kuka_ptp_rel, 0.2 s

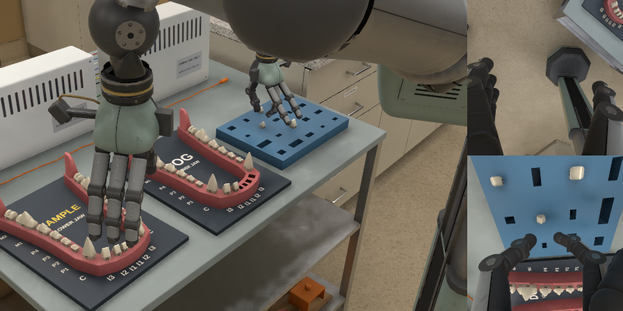R joints 56 81 -96 93 -51 -6 -49, 351 -539 95, -1 0 -100, -86 52 1, 22, tips 0 -21 145, 23 102 129, 0 19 147, -23 101 131. L joints 133 60 -129 126 -78 17 -119, 424 316 403, 0 0 -100, 0 -100 0, 126, tips 0 76 145, 23 -74 147, 0 -74 147, -23 -74 147. Torso joints 902. Base. Camera 203 929 882, 13 -83 -54, -98 -18 5

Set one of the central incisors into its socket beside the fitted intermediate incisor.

R: PTP_REL {A1 -1.12, A2 -0.93, A3 -0.49, A4 -3.00, A5 1.81, A6 1.13, A7 -2.08}
R: GRIP(22.1)
L: PTP_REL {A1 0.05, A2 0.08, A3 0.00, A4 0.09, A5 -0.03, A6 -0.02, A7 0.01}
